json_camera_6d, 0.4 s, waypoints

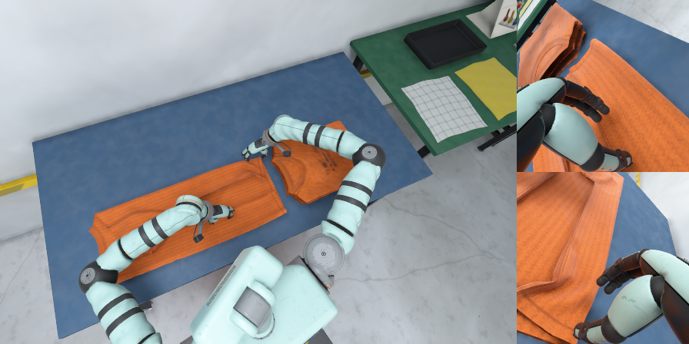R -11 -56 1064, -4 41 91, -99 13 -10, 48, tips 13 9 105, 18 70 105, 3 70 105. L -133 167 962, -14 44 89, -90 32 -30, 48, tips 12 -9 105, 18 -69 106, 3 -69 106. Base. Camera 1821, 6 -41 -91
{"right": {"position": [-0.011, -0.056, 1.064], "rotation": [0.154, 0.905, -0.397, -0.987, 0.126, -0.095], "gripper": 0.048, "thumb": [0.013, 0.009, 0.105], "index": [0.018, 0.070, 0.105], "middle": [0.003, 0.070, 0.105]}, "left": {"position": [-0.133, 0.167, 0.962], "rotation": [0.417, 0.839, -0.349, -0.898, 0.321, -0.302], "gripper": 0.048, "thumb": [0.012, -0.009, 0.105], "index": [0.018, -0.069, 0.106], "middle": [0.003, -0.069, 0.106]}, "base": [0.000, 0.000, 0.000]}

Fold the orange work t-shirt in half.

{"right": {"position": [-0.018, -0.057, 1.074], "rotation": [0.301, 0.876, -0.376, -0.952, 0.255, -0.168], "gripper": 0.050, "thumb": [0.012, 0.008, 0.105], "index": [0.018, 0.071, 0.105], "middle": [0.003, 0.072, 0.105]}, "left": {"position": [-0.028, 0.153, 0.980], "rotation": [0.408, 0.843, -0.349, -0.908, 0.333, -0.255], "gripper": 0.050, "thumb": [0.012, -0.008, 0.105], "index": [0.018, -0.071, 0.106], "middle": [0.003, -0.071, 0.106]}, "base": [0.000, 0.000, 0.000]}
